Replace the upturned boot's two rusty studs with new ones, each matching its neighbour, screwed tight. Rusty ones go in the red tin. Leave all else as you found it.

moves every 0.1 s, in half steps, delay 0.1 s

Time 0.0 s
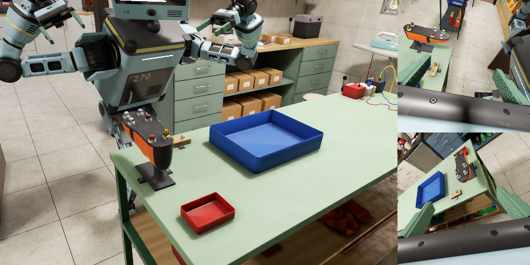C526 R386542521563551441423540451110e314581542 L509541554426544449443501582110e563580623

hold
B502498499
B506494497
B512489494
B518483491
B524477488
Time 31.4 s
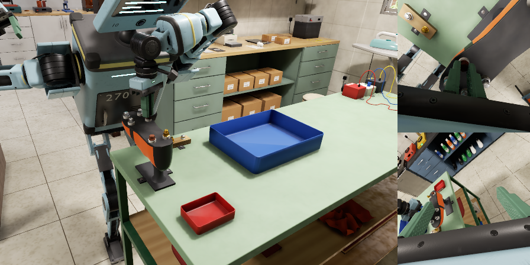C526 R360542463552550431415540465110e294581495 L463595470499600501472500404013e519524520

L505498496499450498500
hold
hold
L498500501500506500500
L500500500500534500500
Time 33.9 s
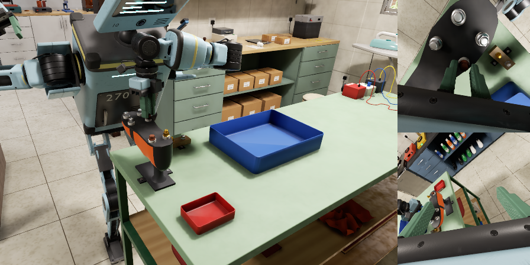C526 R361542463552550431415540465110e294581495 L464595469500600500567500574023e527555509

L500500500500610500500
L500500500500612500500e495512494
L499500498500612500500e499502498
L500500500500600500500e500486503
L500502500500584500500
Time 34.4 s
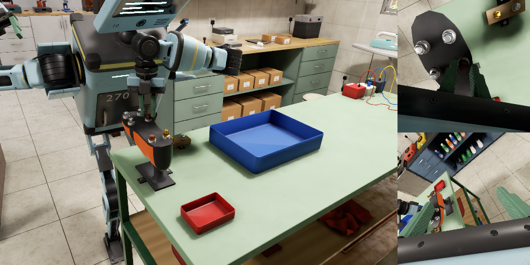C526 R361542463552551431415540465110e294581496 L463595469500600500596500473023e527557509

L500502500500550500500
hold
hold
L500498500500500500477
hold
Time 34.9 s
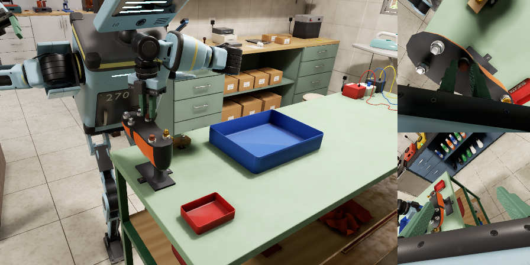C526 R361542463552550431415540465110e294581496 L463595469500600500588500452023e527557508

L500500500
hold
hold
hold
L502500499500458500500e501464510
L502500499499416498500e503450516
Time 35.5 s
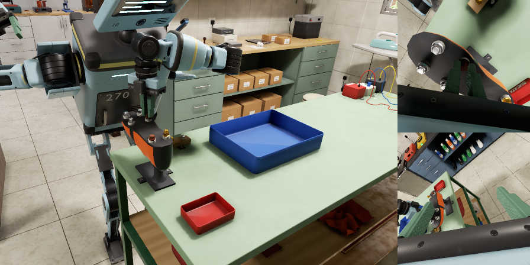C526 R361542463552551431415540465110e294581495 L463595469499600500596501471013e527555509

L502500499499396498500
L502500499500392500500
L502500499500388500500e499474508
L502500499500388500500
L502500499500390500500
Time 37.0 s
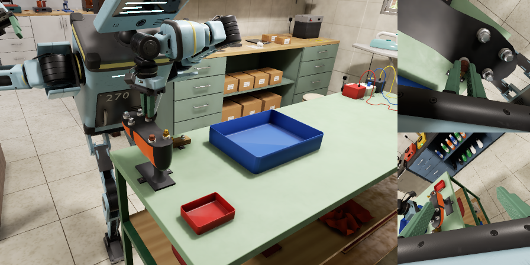C526 R361542463552550431415540465110e294581495 L463595470500600501406500533013e523534516

L503500495499390498500e486464514
L503500495499388498500
L505500496499386498500
L505500496499394498500e500496503
L505500496499404498500e512522492
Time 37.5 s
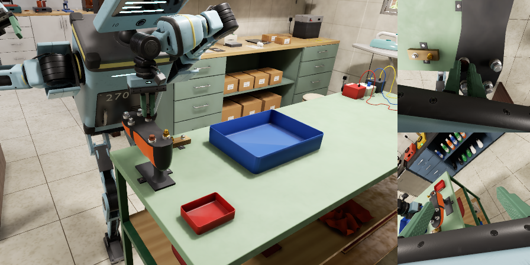C526 R360542463552550431415540465110e294581496 L463595470500600501417500445013e520527519

L505498496499438498500
L505494496499476498500
hold
hold
hold
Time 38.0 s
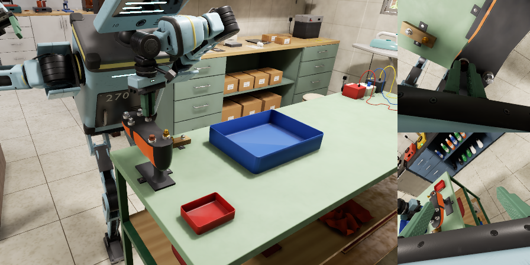C526 R361542463552551431415540465110e294581495 L464594469500600500436500423013e521529518

hold
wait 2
L500486500e509514495
L500470497e510518494
L508458485e503506497
L518452469497500500500
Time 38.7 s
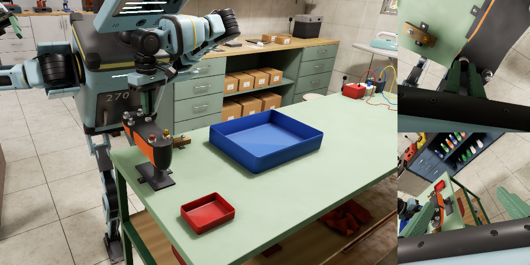C526 R361542463552551431415540465110e294581495 L464590469500600500435500424013e522531517

L531454447493496498500
L544464428489494499500
L552476416486492499500
L556488411483490499500
L554498409480490498500
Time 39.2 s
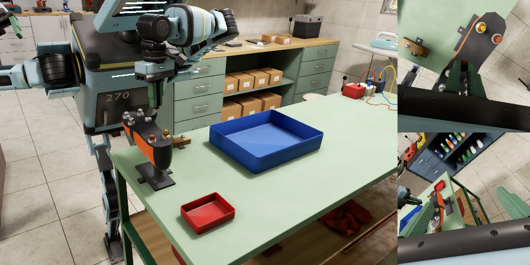C526 R361542463552551431415540465110e294581495 L475580451501600492439494421013e521532516

L554504409479490497500
L556510408477488498500
L554516409477488498500
L554520409477488498500
L553528411476488499500
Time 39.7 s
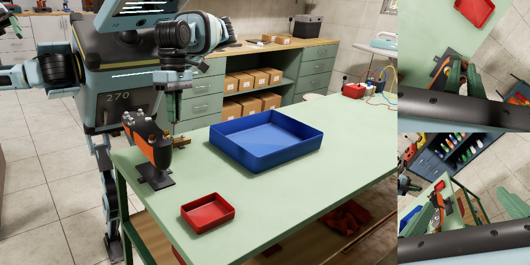C526 R361542463552550431415540465110e294581495 L491583424505596472449478417013e518539510

L549538416476490499500
L548544420477490501500
L543556424479490503500
L537564432480490501500
L530574443482492500500
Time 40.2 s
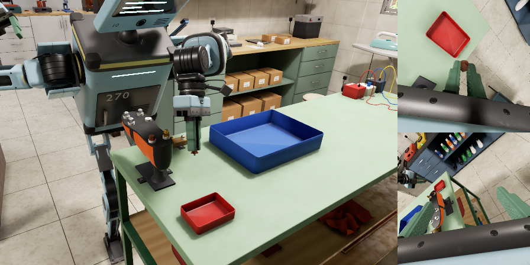C526 R361542463552551431415540465110e294581495 L504596404507589455458462418013e515551504

L525580455483494501500
L515588469486496502500
L509590482491496502500
L504570492496498501500
L500546497
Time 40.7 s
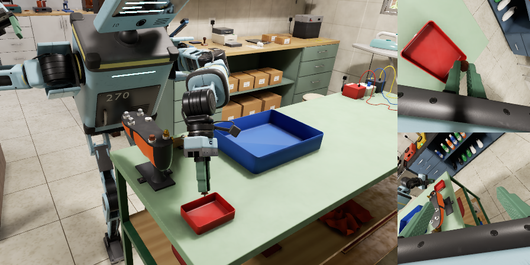C526 R361542463552551431415540465110e294581495 L508617396508584447462453420013e515565501

L500524500
hold
hold
hold
L496512501e496496498
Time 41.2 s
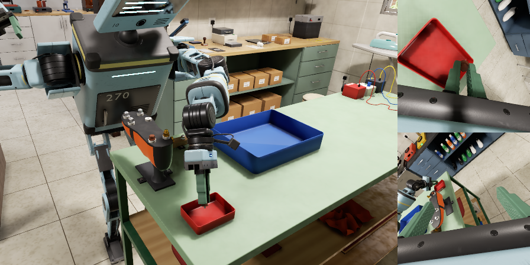C526 R361542463552550431415540465110e294581495 L508621396508584446461453420013e515566501

L493526501e495504497
L494536500
L499540498
L500534500
L500524500
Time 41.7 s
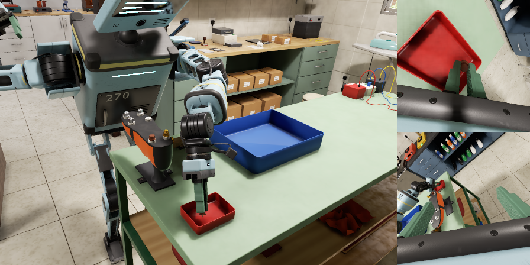C526 R361542463552550431415540465110e294581495 L507631396508584446462453420013e514570500

L500512500
L500504500500500500510
hold
L500500500
hold
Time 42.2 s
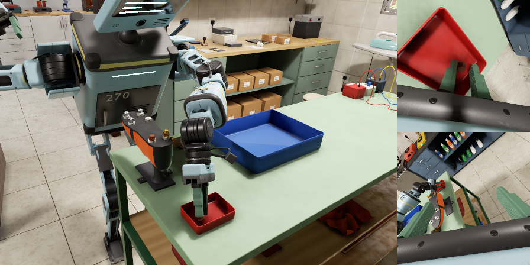C526 R361542463552551431415540465110e294581495 L507632396508584446462453420023e514571500

hold
hold
hold
hold
L500480500
L498460501
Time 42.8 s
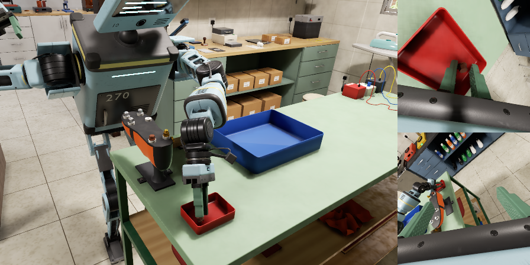C526 R361542463552551431415540465110e294581495 L507631396508584447462453420023e514570500

L501444507
L503440519503500500500
L505442546505496503500
L504454573510494505507
L504466594514490507500
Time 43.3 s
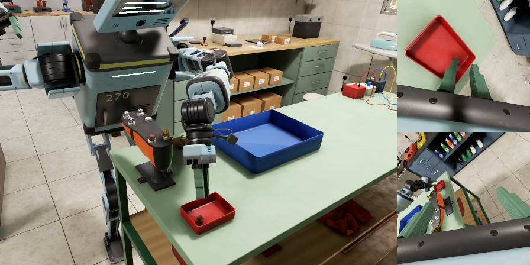C526 R361542462552551431415540465110e294581495 L507616403508585449464455419023e523557506

L501476607516488510500
L496486613519488510500
L492492614520488512500e548462554
L491496613522486510500e537462550
L489500614523484509500
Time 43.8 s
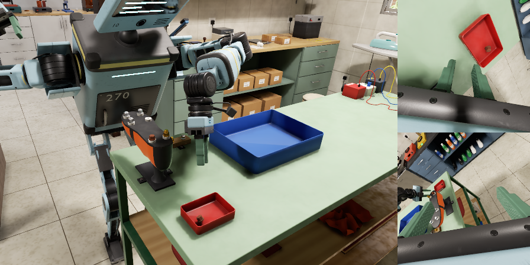C526 R361542463552550431415540465110e294581495 L506611435505593464478466409030e538545521

L485502618523484509500
L482504615523484509500
L479506615522484507500
L476508614522484507500
L474510614522484507500e517482538
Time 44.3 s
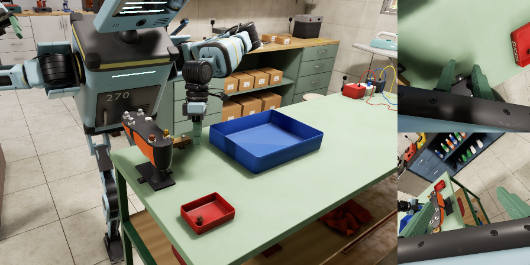C526 R361542463552550431415540465110e294581495 L502611463503598482492482402030e546540534

L471512611521486506500
L468516611520486504500
L469520605517488504500
L468528595513492502500
L472534579508496501500
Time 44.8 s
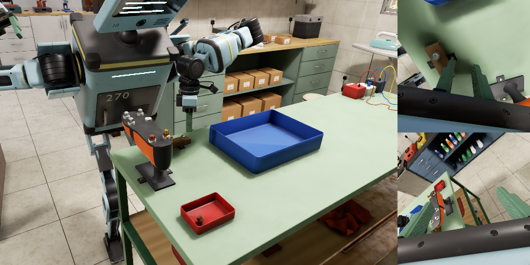C526 R361542463552550431415540465110e294581495 L494615492500600497504497400030e549538542

L482536547
L491534518
L497522505e498504491
hold
L500500500
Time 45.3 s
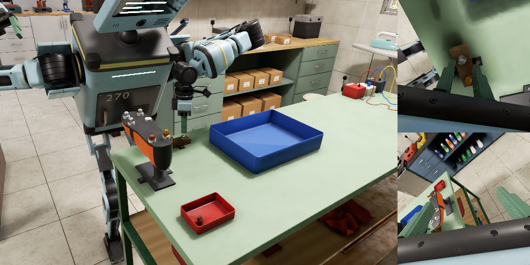C526 R361542463552551431415540465110e294581496 L490623501500600500505500400030e550540540

hold
hold
hold
L497508503500498500500
L495518504
L497524503
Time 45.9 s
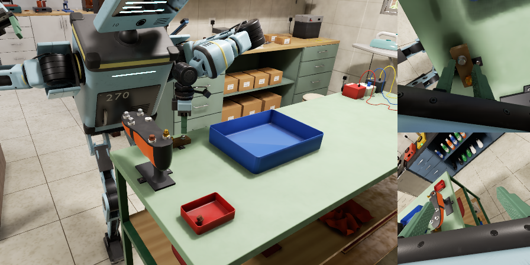C526 R361542463552550431415540465110e294581496 L490624501500600500506500400030e550541540

L500526503
L500524503
L500518500
L500510500
hold
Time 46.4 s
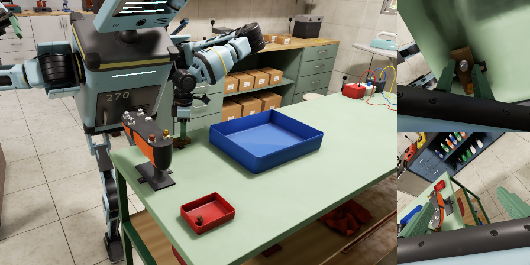C526 R361542463552550431415540465110e294581496 L490630501500600500506500400030e550544538

L500500500
L500500500500500500470
hold
hold
hold
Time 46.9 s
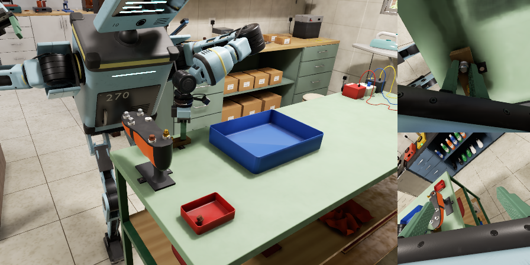C526 R361542463552550431415540465110e294581496 L490630501500600500506500400013e550544538

hold
hold
L500486500
L499470498
L496448495
L492430491e493460519
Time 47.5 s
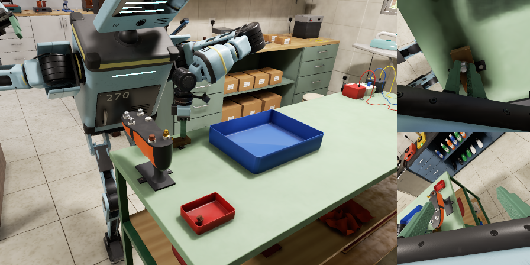C526 R361542463552550431415540465110e294581496 L490626501500600500506500400013e550541540

L486420483e483456511
L479418476e477460501
L469424463e471466485
L461430454e472488466
L451434442e464494452
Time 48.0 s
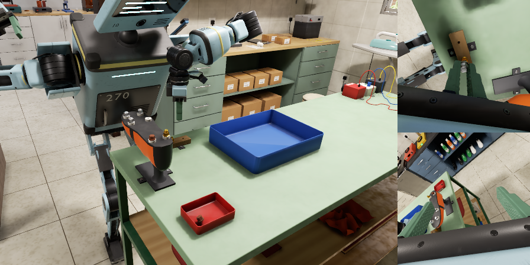C526 R361542463552550431415540465110e294581495 L483603493500600500506500400013e543532537

L444442434e449486446
L440452430
L441462427
L445474432
L452486444
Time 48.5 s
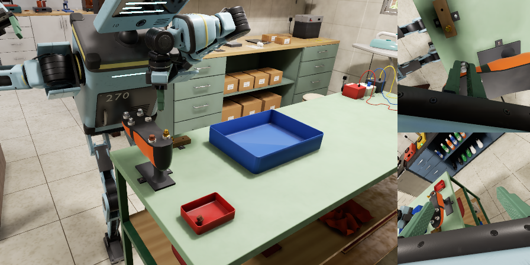C526 R361542463552550431415540465110e294581495 L469591476500600501506501400013e527529522

L469502463
L487514482
L498514494
hold
hold
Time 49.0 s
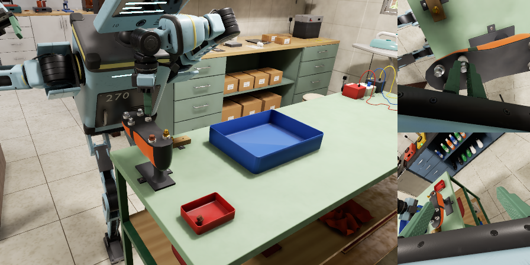C526 R361542463552551431415540465110e294581495 L463592469500600500506500400013e522530518

hold
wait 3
L498504501
L497510503
L498512501498500501500
L500512500
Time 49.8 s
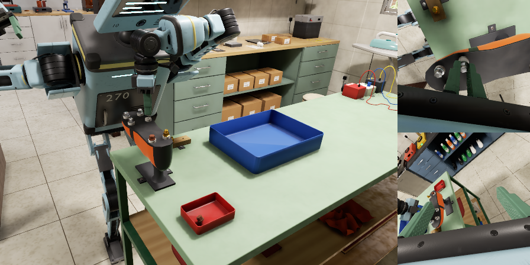C526 R361542463552550431415540465110e294581495 L463593470500600500506500400013e522531518

L500510500
L500510500
hold
hold
L500504500500534500500
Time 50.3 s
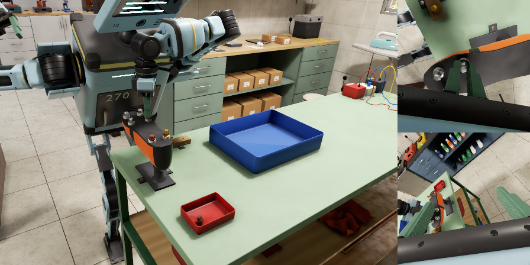C526 R361542463552550431415540465110e294581495 L463595470499600500506500400013e523531517

L500504500500570500500
L500504500500594500500
L500504500500606500500
L500504500500614500500e507526489
L498504501500612500500
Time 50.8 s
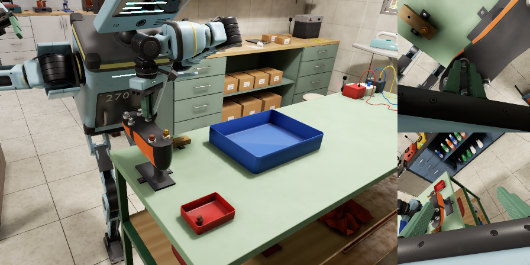C526 R361542463552550431415540465110e294581495 L463595470499600500437500422013e525538515

L498504501500612500500
L498504501500612500500
L498504501500612500500
L498504501500608500500
L498504501500584500500
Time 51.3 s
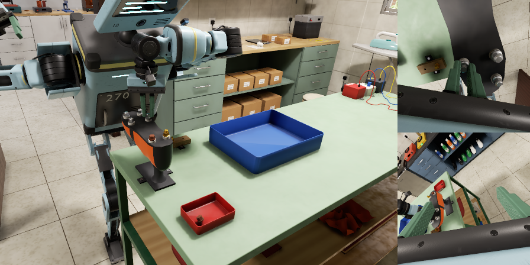C526 R361542463552550431415540465110e294581495 L463595470500600500401500515013e527546512

L498504501500554500500
L498504501500542500500
L498504501500540500500
L498504501500538500500e499502498
L498504501500542500500
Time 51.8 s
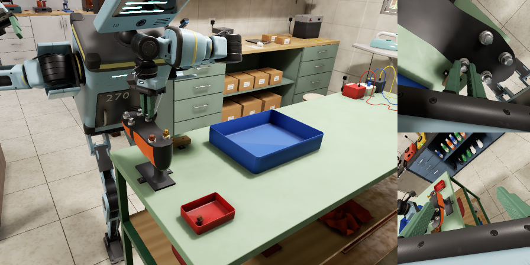C526 R361542463552550431415540465110e294581495 L463595470500600500422500562013e527548511

L498504501500570500500
L498504501502592499500
L498504501502578499500
L498504501501554502500
L498504501501542502500
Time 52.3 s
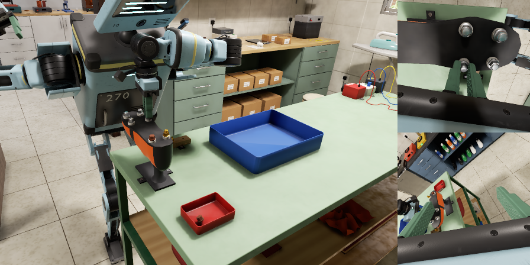C526 R361542463552550431415540465110e294581495 L463595469501600500469500595013e527552510

L498504501500540500500
L498504501500538500500
L498504501501542502500
L498504501501570502500
L498504501500598500500e498516494
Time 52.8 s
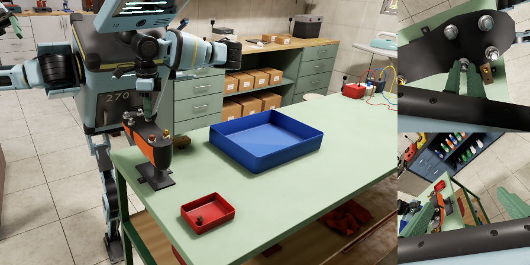C526 R361542463552550431415540465110e294581495 L463595469500600500508500600013e527555509

L498504501502610499500
L497504503502612499500
L497504503500612500500
L497504503501612502500e499516496
L497504503503612500500e499504498
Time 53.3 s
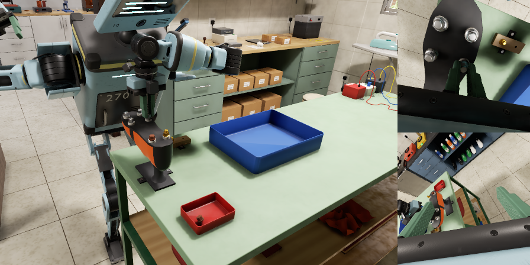C526 R361542463552551431415540465110e294581495 L463595469500600499589500546013e526559508

L498504501502608499500e501484504
L498504501500600500500e503466510
L498504501500586500510
L498504501502554499500
L498502501502522499500
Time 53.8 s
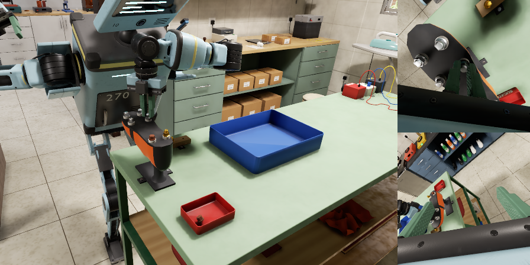C526 R361542463552551431415540465110e294581496 L463596470501600500591499458023e527555509

hold
L500500500500496500500
L500500500500468500500
L500500500500434500500e502484506
L500500500498408501500
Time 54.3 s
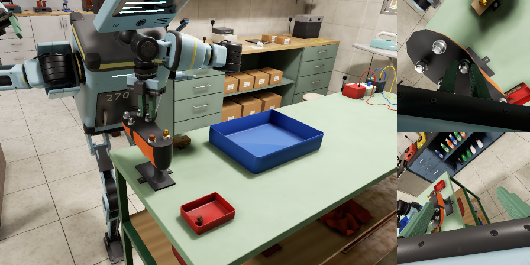C526 R361542463552550431415540465110e294581496 L463596470501600500598499479023e527554509

L500498500500394500500
L500500500500390500500
L502500499500390500500e499474508
L502500499500390500500
L500498500500388500500
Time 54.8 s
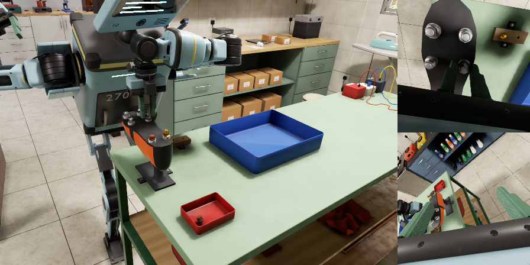C526 R361542463552550431415540465110e294581495 L463595470501600500569499572023e526548511

L500500500500388500500
L500498500500388500500e498474510
L500500500500388500500
L500498500500390500500
L502498499499388498500e495468512
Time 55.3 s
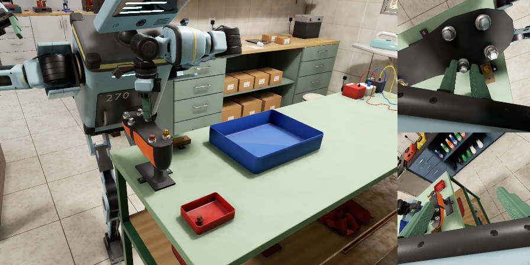C526 R361542463552550431415540465110e294581495 L463595470500600501482499598023e525542513

L502500499499388498500
L500500500498388501500
L500500500498392501500
L501500502500416500500e492476509
L500500500500446500500
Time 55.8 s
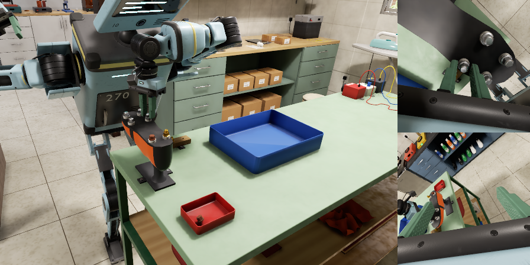C526 R361542463552551431415540465110e294581495 L463595470500600500407500537023e524534516

L500498500500460500500
L500500500500462500500
L500500500500464500500
L500500500500462500500
L500500500500436500500e488474510
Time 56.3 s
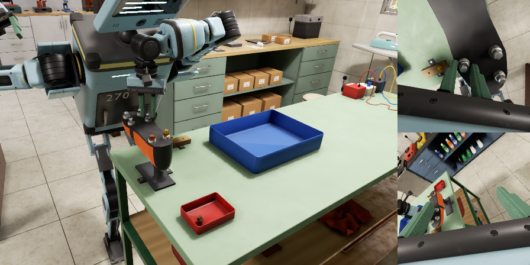C526 R361542463552550431415540465110e294581495 L463595470500600500400500499023e522531517

L500500500500406500500
L500498500500392500500
L500498500500388500500
L502498499500388500500
L502500499500390500500
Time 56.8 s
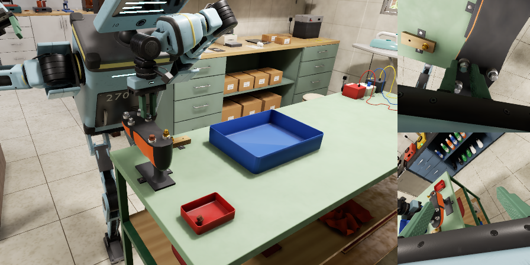C526 R361542463552551431415540465110e294581495 L463595470500600500439500421023e517522521

L500500500500400500500e490486506
L500500500500414500500e510514494
L500500500500446500500e516520491
hold
hold
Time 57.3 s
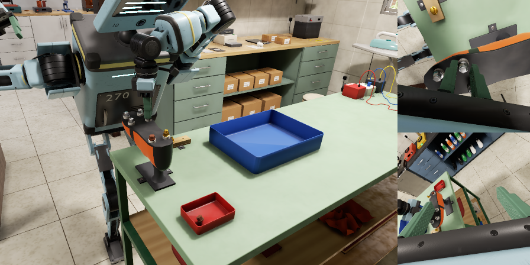C526 R361542463552551431415540465110e294581495 L463595470500600500507500400023e517523521

L500500500500500500477
hold
hold
hold
hold
hold
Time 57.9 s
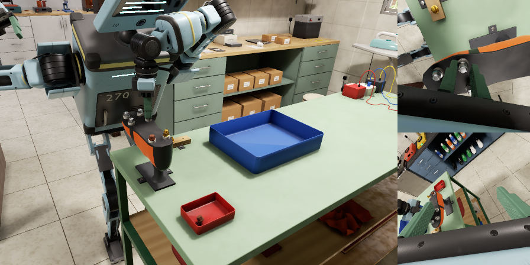C526 R361542463552550431415540465110e294581495 L463595470500600500508500400019e517523521

hold
hold
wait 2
L497500500500536500500e525540484
L497500500500572500500e539568472
L497500500501594502500
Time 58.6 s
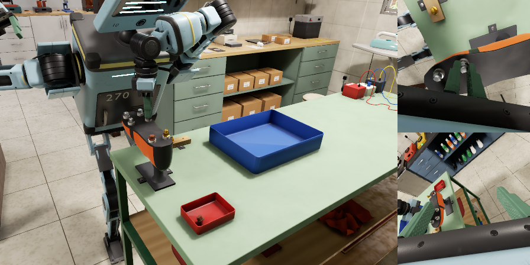C526 R361542463552551431415540465110e294581495 L463595470500600500482500402013e522530518

L498500501501606502500
L498500501500612500500
L498500501501612502500
L497500503501612502500
L497500503501612502500
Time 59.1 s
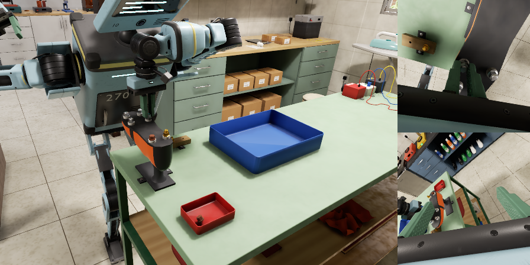C526 R361542462552551431415540465110e294581495 L463595469500600500407500464013e525540514

L498502504501610502500e506526492
L498502504500604500500e502512496
L500502503500582500500
L500502503500554500500
L500502503502540499500e499502498
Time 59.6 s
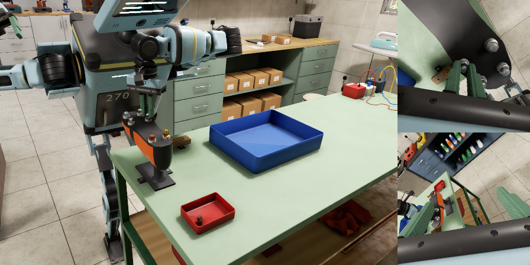C526 R361542463552550431415540465110e294581495 L463595469500600499410500544013e526544512

L500502503503536500500
L500502503503536500500
L500502503500536500500
L500502503500538500500
L500502503502538499500
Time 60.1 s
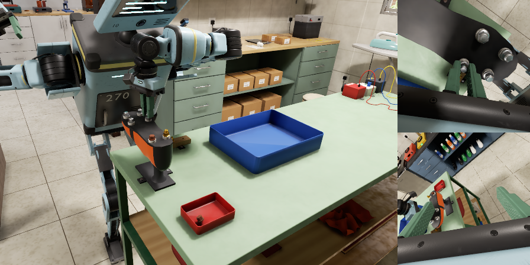C526 R361542463552551431415540465110e294581495 L463595469500600500430500572013e526546512

L500502503502536499500
L500502503500536500500
L500502503501536502500
L500502503503540500500
L500502503502566499500
